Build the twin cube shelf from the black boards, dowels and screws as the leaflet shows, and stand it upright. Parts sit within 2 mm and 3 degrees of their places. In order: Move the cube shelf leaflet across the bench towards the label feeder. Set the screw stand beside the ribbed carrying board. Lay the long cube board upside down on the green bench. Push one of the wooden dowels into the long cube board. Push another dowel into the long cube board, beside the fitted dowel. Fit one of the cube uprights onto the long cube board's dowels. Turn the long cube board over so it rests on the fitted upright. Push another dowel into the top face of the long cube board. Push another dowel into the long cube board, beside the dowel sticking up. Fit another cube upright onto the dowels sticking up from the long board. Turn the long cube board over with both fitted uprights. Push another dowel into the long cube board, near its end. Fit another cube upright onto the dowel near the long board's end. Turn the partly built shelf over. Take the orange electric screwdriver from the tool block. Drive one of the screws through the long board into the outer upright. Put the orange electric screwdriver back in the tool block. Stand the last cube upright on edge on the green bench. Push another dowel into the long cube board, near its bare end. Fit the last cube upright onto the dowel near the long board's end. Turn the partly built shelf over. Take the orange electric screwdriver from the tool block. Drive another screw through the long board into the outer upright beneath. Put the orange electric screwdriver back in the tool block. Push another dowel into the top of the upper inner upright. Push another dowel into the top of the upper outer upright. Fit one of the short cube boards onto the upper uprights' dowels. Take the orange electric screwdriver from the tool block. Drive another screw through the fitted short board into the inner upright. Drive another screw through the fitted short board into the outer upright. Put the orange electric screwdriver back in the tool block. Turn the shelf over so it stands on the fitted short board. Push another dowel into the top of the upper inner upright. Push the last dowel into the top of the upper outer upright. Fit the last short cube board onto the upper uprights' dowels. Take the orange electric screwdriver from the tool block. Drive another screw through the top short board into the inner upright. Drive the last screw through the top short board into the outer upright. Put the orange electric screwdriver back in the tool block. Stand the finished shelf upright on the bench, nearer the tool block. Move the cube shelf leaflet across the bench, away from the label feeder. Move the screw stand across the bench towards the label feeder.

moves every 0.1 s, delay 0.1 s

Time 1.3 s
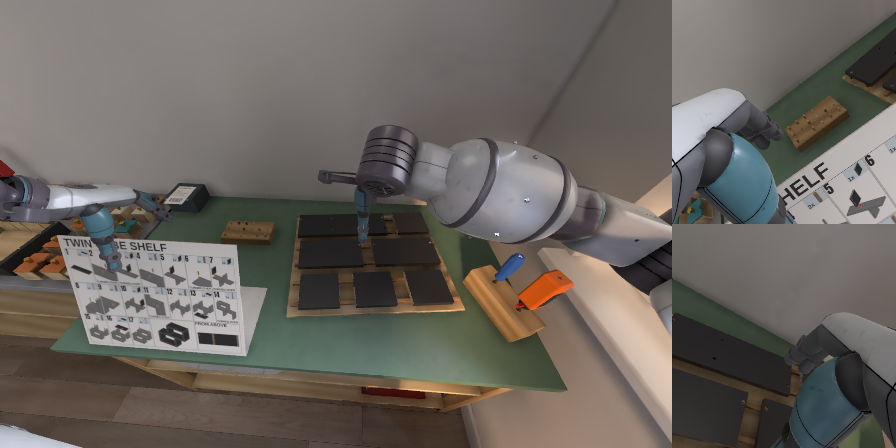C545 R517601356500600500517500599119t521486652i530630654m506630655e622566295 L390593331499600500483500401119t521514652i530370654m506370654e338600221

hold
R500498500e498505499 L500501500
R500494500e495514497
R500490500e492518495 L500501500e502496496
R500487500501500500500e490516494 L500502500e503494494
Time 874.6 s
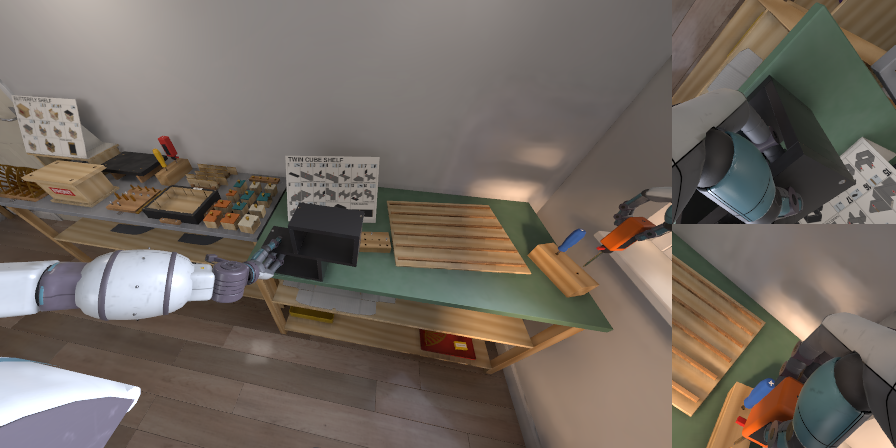C545 R709615360500600501499499600036t521529653i530584655m506585654e664568232 L447656377540500592500400500010t522464655i529434654m507433653e342573285

L508500499 B500508500
L509500499 B500509500
L510500499 B499510500
L511500499 B499511500
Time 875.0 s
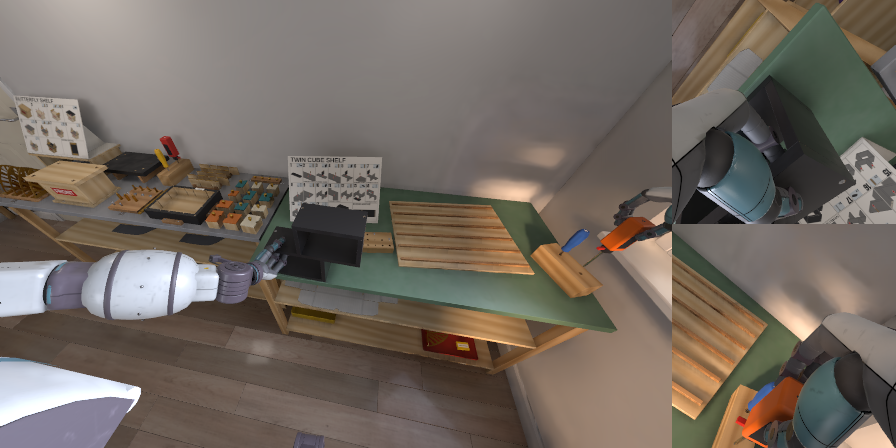C545 R709615360500600501499499600036t521529653i530584655m506585654e664568232 L449656377540500592500400500010t522464655i529434654m507433653e343575287

L511500498 B500511500
L512500498 B500512499
Rt506541485 L513500498t501481495m500505497 B500513499
L514500498 B500514500
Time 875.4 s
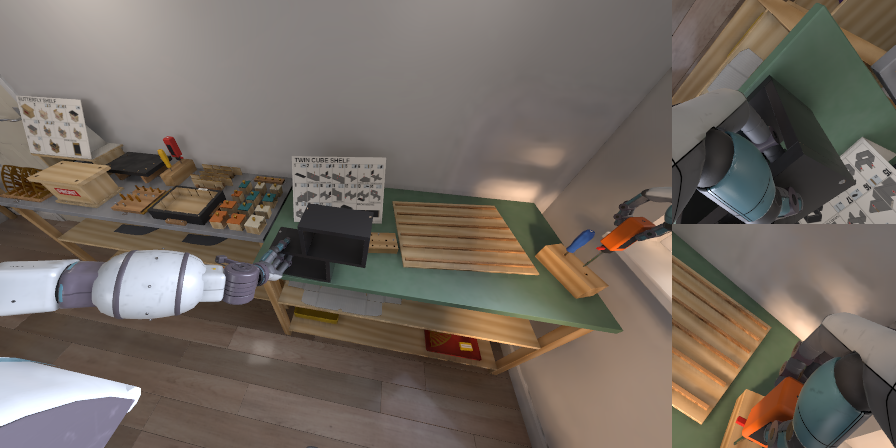C545 R709615360500600501499499600036t521529653i530584655m506585654e664568232 L454656376540500592500400500010t522464655i529434654m507433653e345577289

L514500497 B500514500
L515500497 B499515500
L515500497 B499515500
L516500497 B499516500
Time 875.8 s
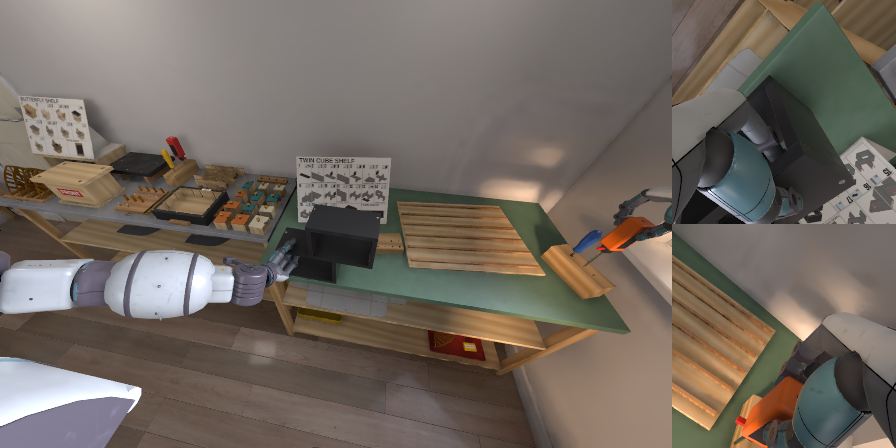C545 R709615360500600501499499600036t522529653i530584655m506585654e664568232 L460656375540500592500400500010t522464655i529434654m506433652e348580292

L516500497 B500516500
L517500497 B500517500
L517500497 B500517500
L517500497 B500518499
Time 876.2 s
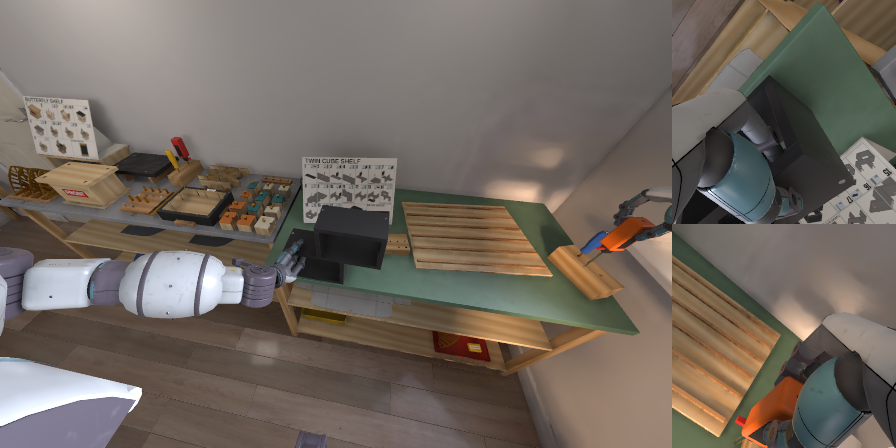C545 R709615360500600501499499600036t522529653i530584655m506585654e663568232 L467656374540500592500400500010t522464655i529434654m506433652e352584297

L517500497 B500518499
L518500497e512506512 B499518500
L518500497 B499518500
L518500497 B499518500
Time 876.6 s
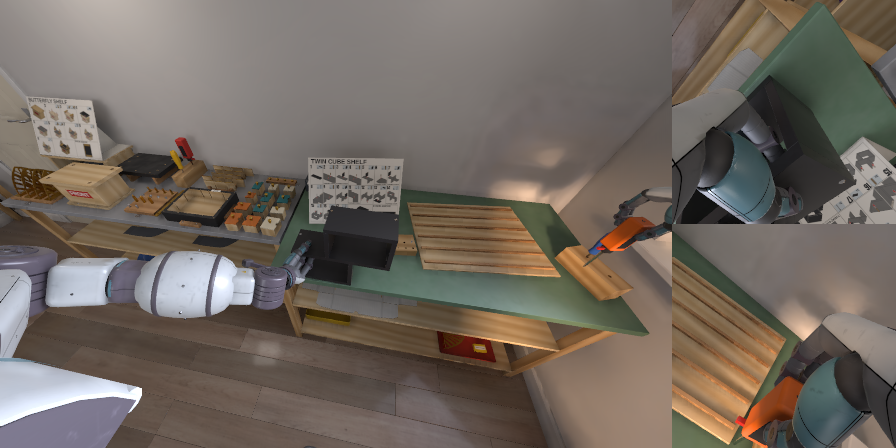C545 R709615360500600501499499600036t522529653i530584655m506585654e663568232 L475657373540500592500400500010t522464655i529434654m506433652e357587301

L518500497 B500519499
L518500497 B500519500
L518500497 B500518500
L518500497 B499518500
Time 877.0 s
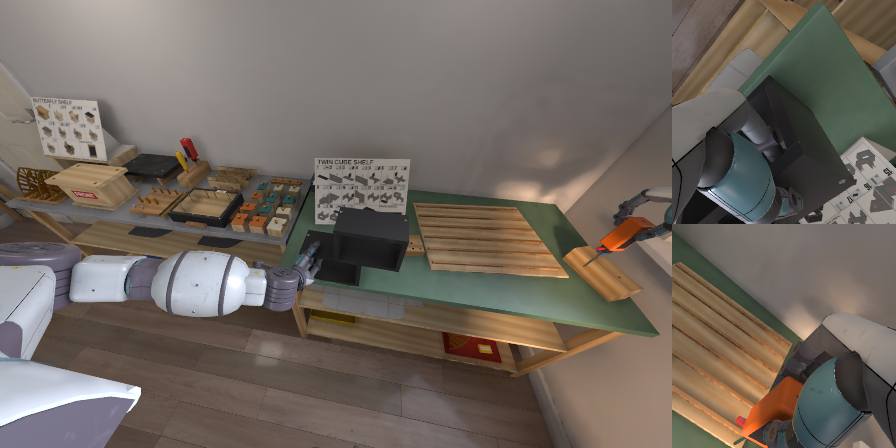C545 R709615360500600501499499600036t522529653i530584655m506585654e664568232 L481657372540500592500400500010t522464655i529434654m506433652e361590304

L518500497 B499518499
L518500497 B500518500
L517500497 B500518500
L517500498 B500517500
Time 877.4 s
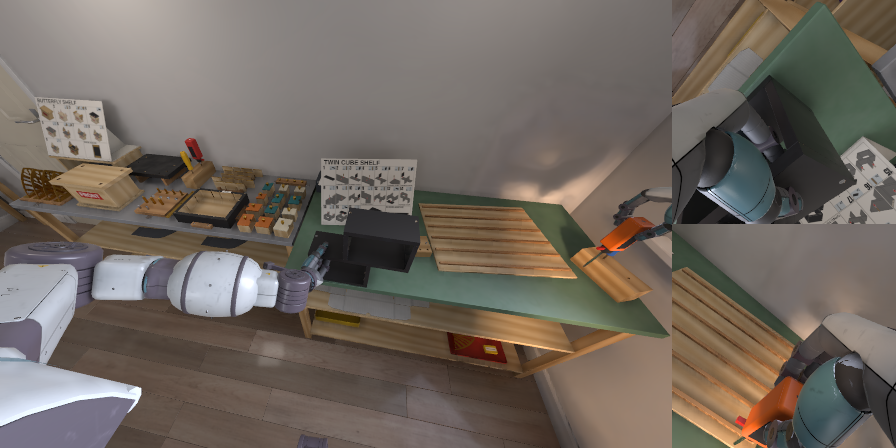C545 R709615360500600501499499600036t522529653i530584655m506585654e664568232 L488657371540500592500400500010t522464655i529434654m506433652e367594307

L516500498 B499517499
L516500497 B500516500
L516500497 B500516500
L515500497 B500516500
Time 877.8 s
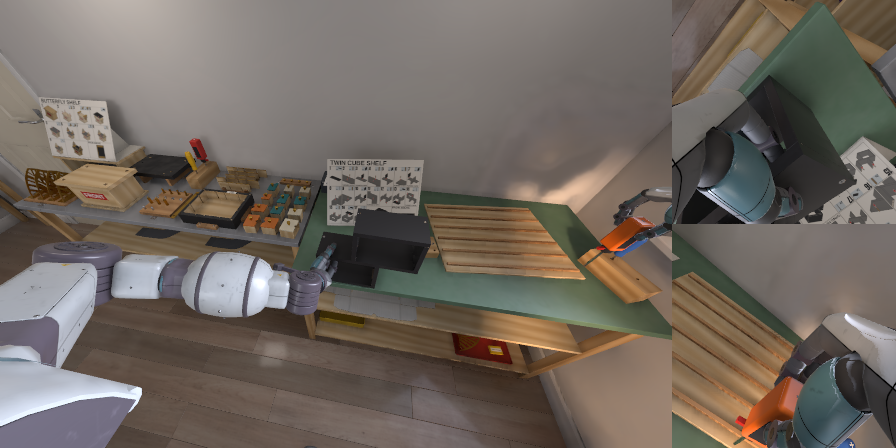C545 R709615360500600501499499600036t522529653i530584655m506585654e664568232 L495657370540500592500400500010t522464655i529434654m506433652e372597310

L514500498 B499515500
L514500498e513504508 B499514500
Rt505541486m500485494 L513499497e512504508 B500514500
L512499497e511504506 B500514499
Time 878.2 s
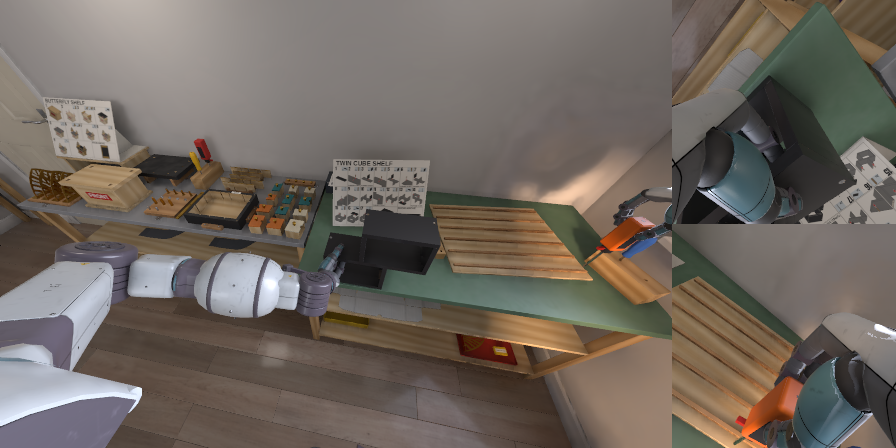C545 R709615360500600501499499600036t522529653i530584655m506585654e664568232 L501657369540500592500400500010t522464655i529434654m506433652e378600313

L512500498e511505505 B500513500
L511500499 B500511500
L510500498 B500510500
L509499499 B499510500
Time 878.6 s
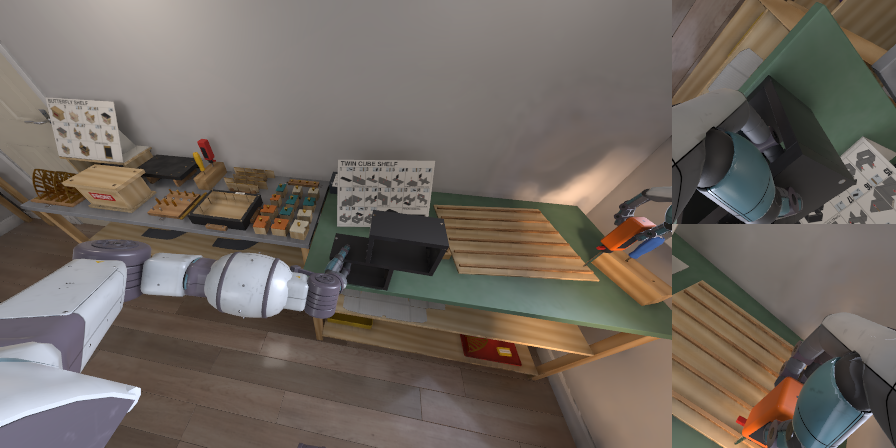C545 R709614360501600501499499600036t522529653i530584655m506584654e664568232 L507656368540500592500400500010t522464655i529434654m506433652e383602316

L509500499 B499509500
L508500499 B500508500
L507500498 B500507500
L506500499 B500507500
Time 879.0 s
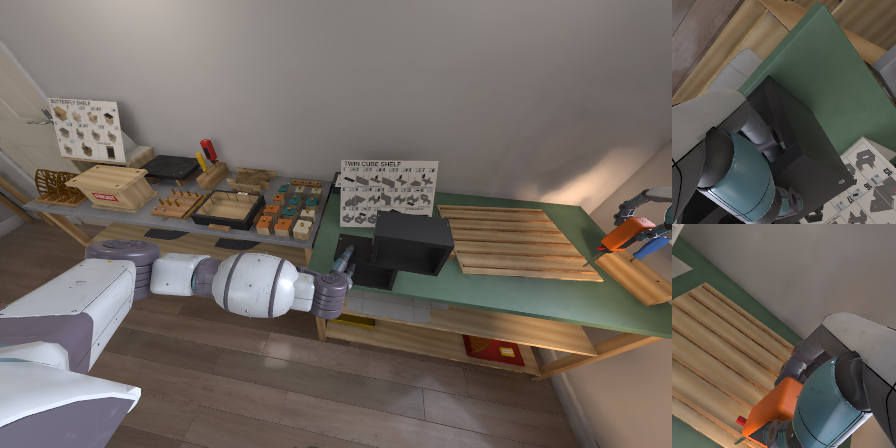C545 R709614360500600501499499600036t522529653i530584655m506584654e664568232 L510656367540500592500400500010t522464655i529434654m506433652e386603317

L505499499 B500506500
L504499499 B500505499
L503500499 B500503500
B500502500
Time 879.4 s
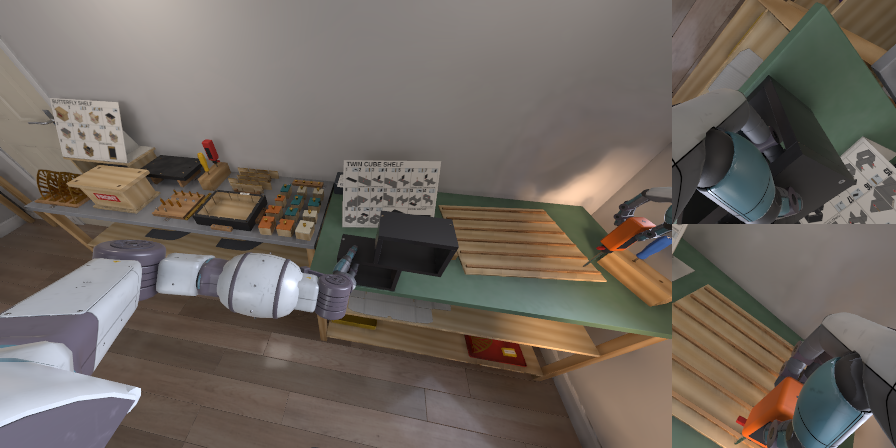C545 R709615360500600501499499600036t522529653i530584655m506584654e664568231 L512656367540500592500400500010t522464655i529434654m506433652e387604317

B500502500
L501500500
hold
hold
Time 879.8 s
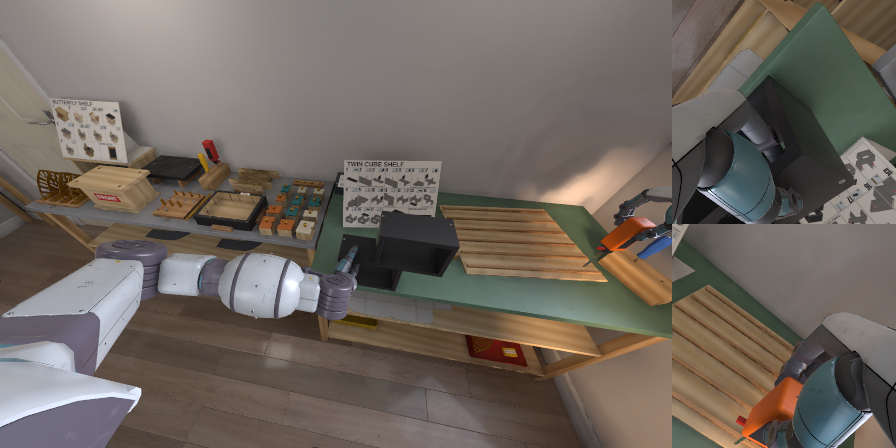C545 R709615360500600501499499600036t522529653i530584655m506584654e664568232 L513657367540500592500400500010t522464655i529434654m506433652e388604317

hold
R499499500
R495499502
R488499505
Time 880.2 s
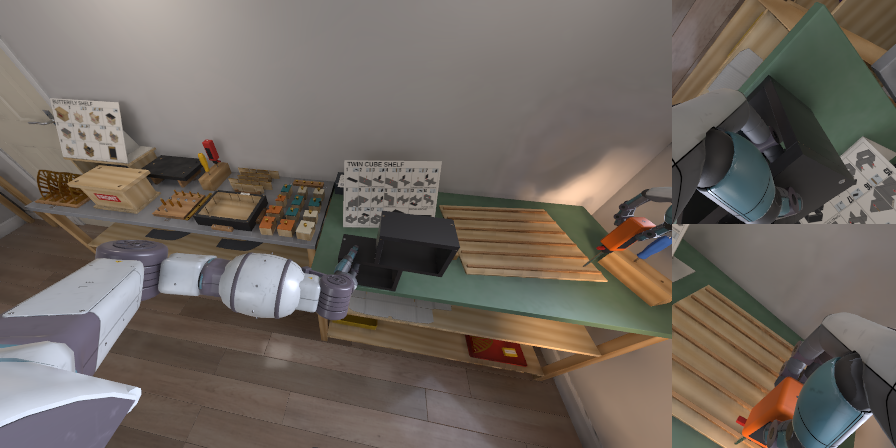C545 R709615360500600501499499600036t522529653i530584655m506584654e664568232 L513657367540500592500400500010t522464655i529434654m506433652e388604317

R478500509500499500500 L499499500
R468500513500498500500
R460500517500498500500
R454500519500498500500
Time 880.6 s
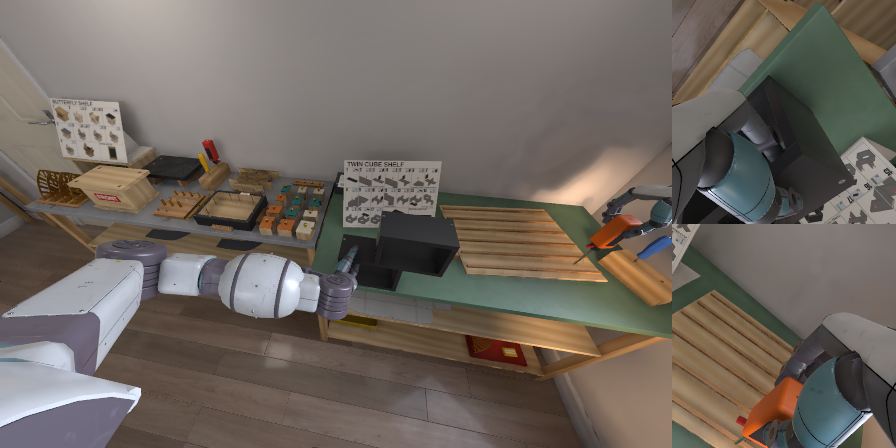C545 R699615364501600501497499600036t522529653i530584655m506584654e663570232 L513656367540500592500400500010t522464655i529434654m506433652e388604317

R451501520500498501500
R451501520500498501500
R452501520501497500500e497504511
R451501520501497500500
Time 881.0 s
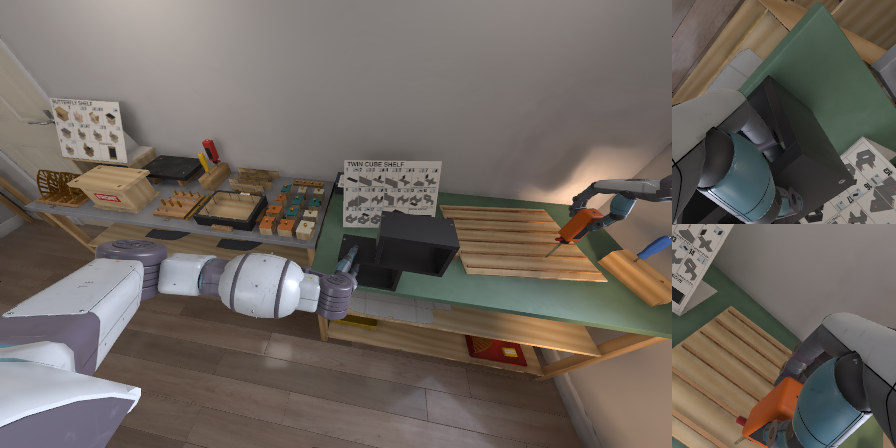C545 R679616372500600501494499600036t522529653i530584655m506584654e662572236 L513656367540500592500400500010t522464655i529434654m506433652e388604317

R451500520
R451501521500498501500
R451501521500497501500
R452501520
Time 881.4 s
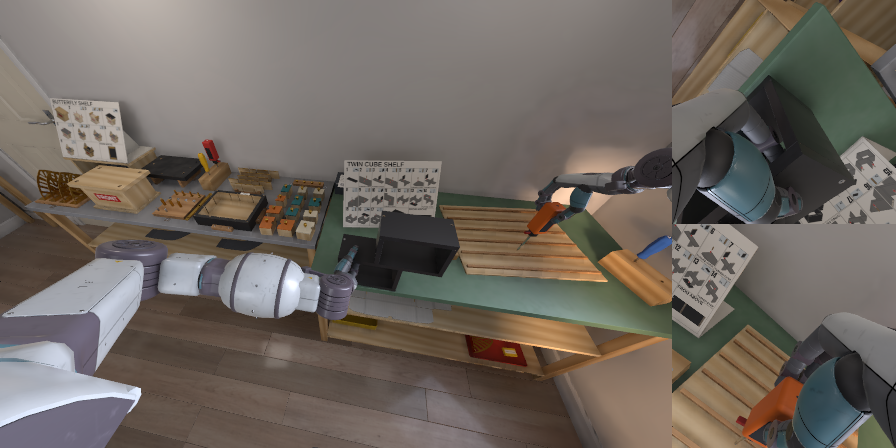C545 R659617381499600502491498600036t522529653i530584655m506584654e659576243 L513656367540500592500400500010t522464655i529434654m506433652e388604317

R451501520500498500500
R451501520500498500500
R450501520501497500500e489507524
R452501520e488507524
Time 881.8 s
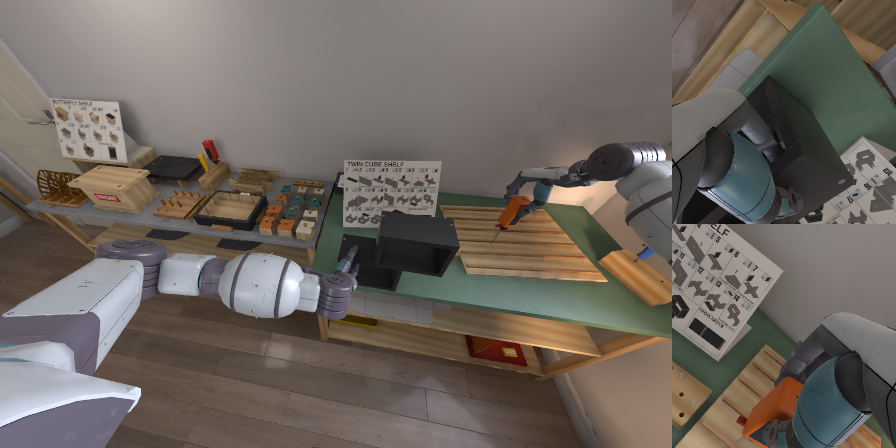C545 R642618388499600502488498599036t522529653i530584655m506584654e656580250 L513656367540500592500400500010t522464655i529434654m506433652e388604317

R452500520501498500500e487508526
R451502520500498501500e485510527 L500500499
R451502520500497501500e483509528
R454502519e482508527
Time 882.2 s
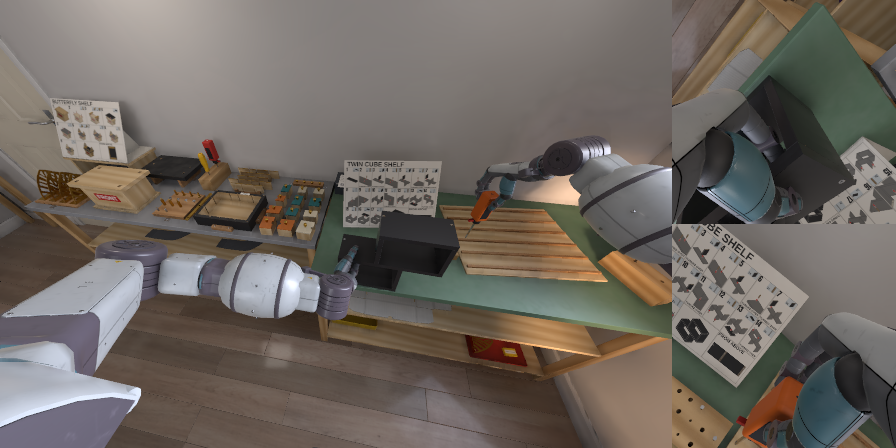C545 R622619397499600502485498599036t522529653i530584655m506584654e651583260 L513656367540500592500400500010t522464655i529434654m506433652e388604317

R460505516500498500500e484508522
R469508513e487508517
R480510508501499500500
R489509504
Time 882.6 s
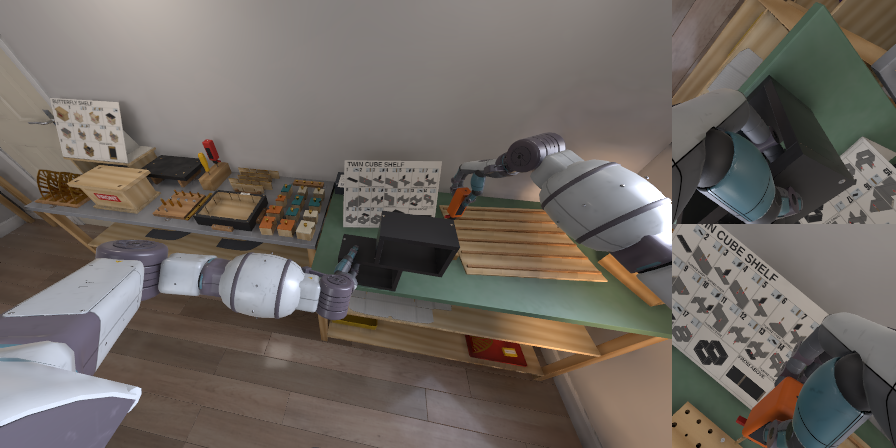C545 R604622404498600502483498598036t522529653i530584655m506584654e643587271 L513656367540500592500400500010t522464655i529434654m506433652e388604317

R496506501
R499502500
hold
hold
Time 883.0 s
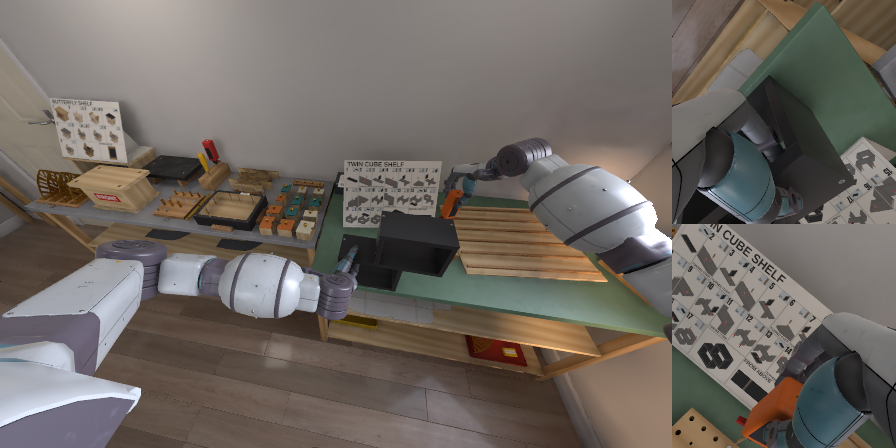C545 R602624405498600502482497598036t522529653i530584655m506584654e643588271 L513656367540500592500400500010t522464655i529434654m506433652e388604317

hold
Rt504541485
hold
R500498499
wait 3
R500502500499500500500
R500505500
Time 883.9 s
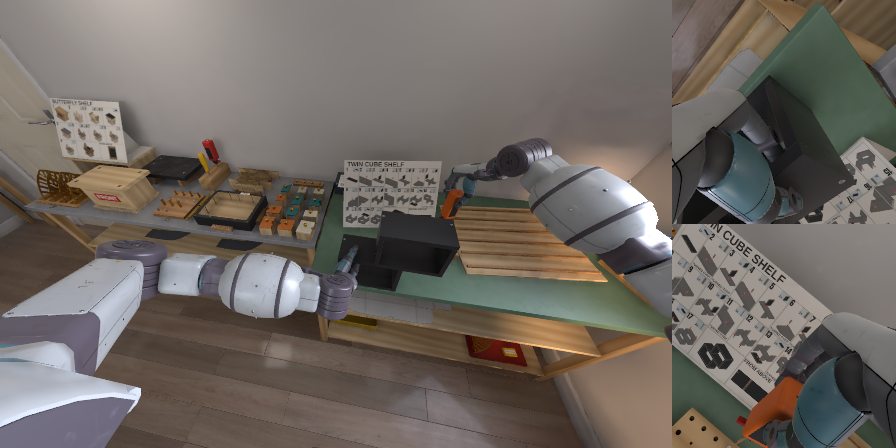C545 R602624405498600502482497598036t522529653i530584655m506584654e643588270 L513656367540500592500400500010t522464655i529434654m506433652e388604317

R499509500
R499510500
R499510500499500499500
R499507500
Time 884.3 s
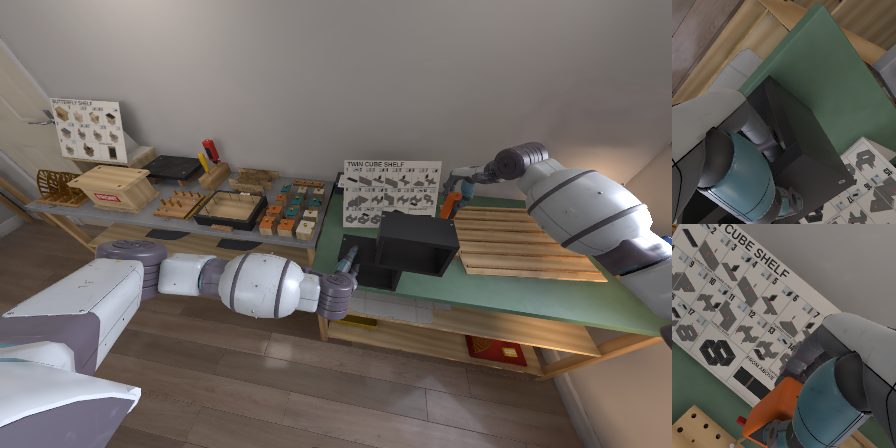C545 R602629405498600501482498598036t522529653i530584655m506584654e642590271 L513656367540500592500400500010t522464655i529434654m506433652e388604317

R499505500
R500504499
R500503499
R500502499
